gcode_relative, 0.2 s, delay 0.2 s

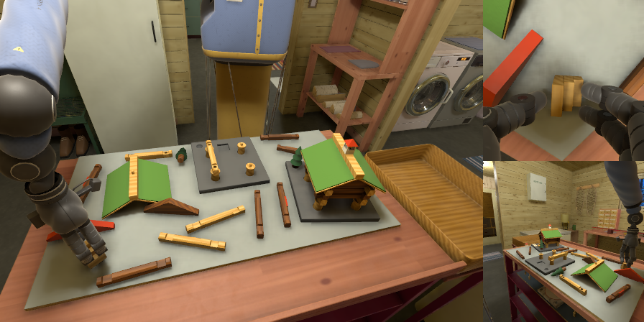R 991 -357 72, 0 0 -100, 62 78 0, 39, tips 0 -32 176, 15 30 178, -15 30 178. Base. Camera 1296 -7 617, -76 1 -65, -2 100 5

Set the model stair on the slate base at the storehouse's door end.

G91 G1 X-0.7 Y0.3 Z-3.9 A0.0 B0.0 C0.0 S24.2
M100 (thumb) 0.0 3.3 0.0
M100 (index) 0.0 -3.9 0.0
M100 (middle) 0.0 -3.9 0.0
